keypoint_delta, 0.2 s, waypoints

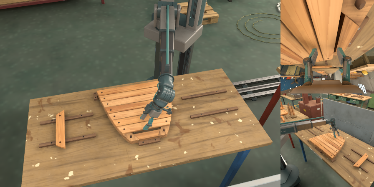R 19 1092 810, -46 88 -11, 23 0 -97, 60. Base. Camera 1156, 0 73 69, 100 0 0

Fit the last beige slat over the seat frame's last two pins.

R463480507495500486511500491 B500500500
